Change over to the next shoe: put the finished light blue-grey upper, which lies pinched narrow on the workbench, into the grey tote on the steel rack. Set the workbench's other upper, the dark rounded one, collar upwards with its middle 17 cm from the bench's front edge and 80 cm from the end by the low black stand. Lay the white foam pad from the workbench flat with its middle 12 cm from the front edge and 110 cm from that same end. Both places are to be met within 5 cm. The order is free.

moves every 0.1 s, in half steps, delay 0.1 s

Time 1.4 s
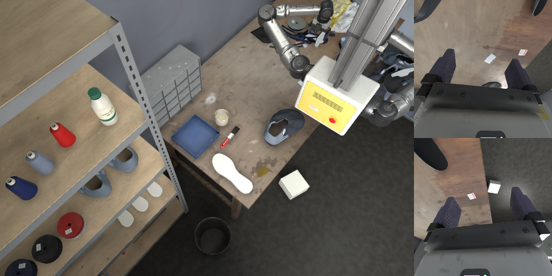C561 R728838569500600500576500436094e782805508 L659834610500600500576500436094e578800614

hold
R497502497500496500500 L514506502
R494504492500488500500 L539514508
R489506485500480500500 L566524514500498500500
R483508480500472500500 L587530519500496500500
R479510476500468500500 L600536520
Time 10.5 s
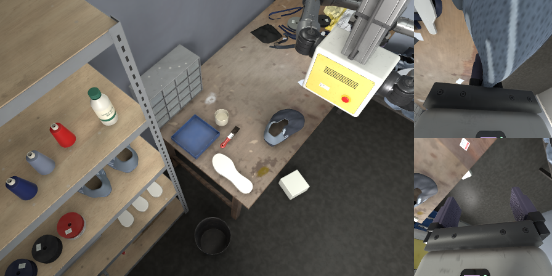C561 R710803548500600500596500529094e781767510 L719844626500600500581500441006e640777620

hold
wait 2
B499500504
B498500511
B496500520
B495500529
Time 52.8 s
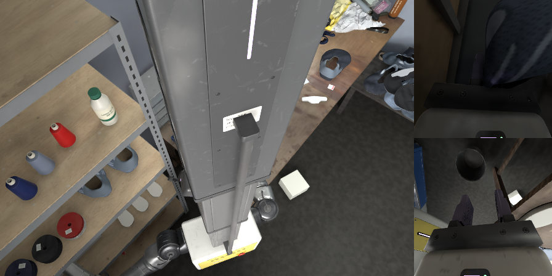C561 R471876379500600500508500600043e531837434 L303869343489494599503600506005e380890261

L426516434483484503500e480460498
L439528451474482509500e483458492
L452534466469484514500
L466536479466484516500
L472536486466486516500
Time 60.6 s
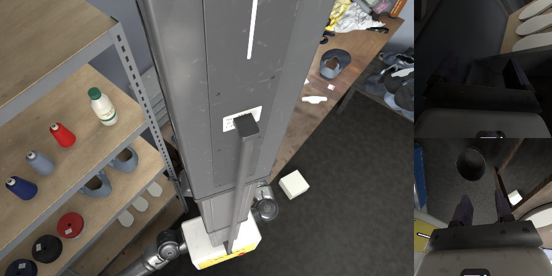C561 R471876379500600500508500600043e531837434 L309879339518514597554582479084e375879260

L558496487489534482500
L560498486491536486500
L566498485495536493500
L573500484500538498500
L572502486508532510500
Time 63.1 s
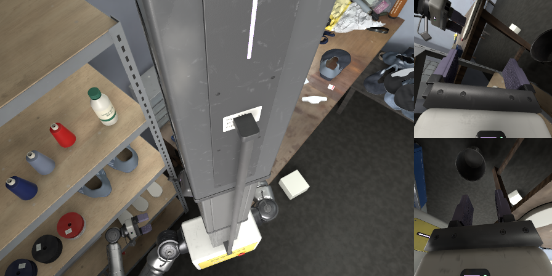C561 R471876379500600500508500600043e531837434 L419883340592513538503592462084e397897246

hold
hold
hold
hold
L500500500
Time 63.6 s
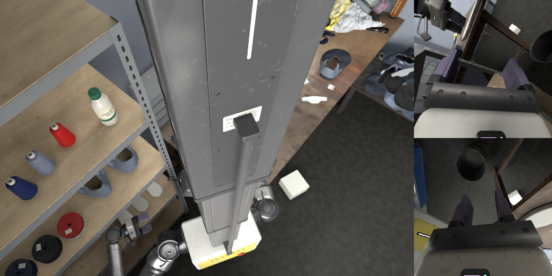C561 R471876379500600500508500600043e531837434 L419883340592513538503592462084e397897246

hold
hold
hold
hold
hold
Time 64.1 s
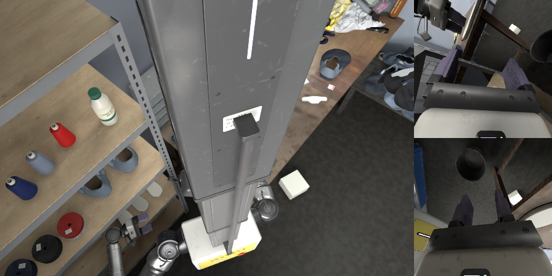C561 R471876379500600500508500600043e531837434 L419883340592513538503592462084e397897246

done
